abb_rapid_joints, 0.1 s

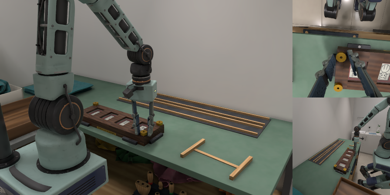R joints -6 5 -14 135 2 39 150, 344 -43 62, 1 0 -100, -34 94 -1, 36. Torso joints 259. Base. Camera -336 -601 512, 73 58 -35, 61 -79 -3
MoveAbsJ [-5.9,5.0,-14.0,135.4,1.7,39.3,150.4], vmax, fine, tool0;
g_MoveTo 36.3;
Set_torso [258.6];
Set_base [0.0,0.0,0.0];

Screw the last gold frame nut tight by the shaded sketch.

MoveAbsJ [-5.9,5.0,-14.0,135.4,1.7,39.3,150.6], vmax, fine, tool0;
g_MoveTo 46.1;
